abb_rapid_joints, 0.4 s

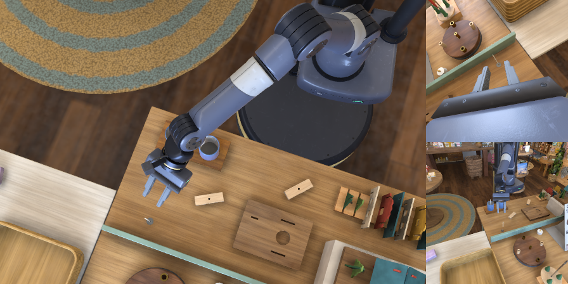R joints 42 46 63 25 31 145, 609 -435 141, 63 -29 -72, -41 -91 1, 34. Torso joints 458. Base. Camera 739 -252 1374, -24 -5 -97, -20 98 0
MoveAbsJ [42.3,45.9,62.9,24.6,30.5,145.1], vmax, fine, tool0;
g_MoveTo 34.3;
Set_torso [457.7];
Set_base [0.0,0.0,0.0];

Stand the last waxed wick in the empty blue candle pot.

MoveAbsJ [40.3,53.2,56.1,22.6,29.4,148.1], vmax, fine, tool0;
Set_base [-0.1,0.1,0.0];
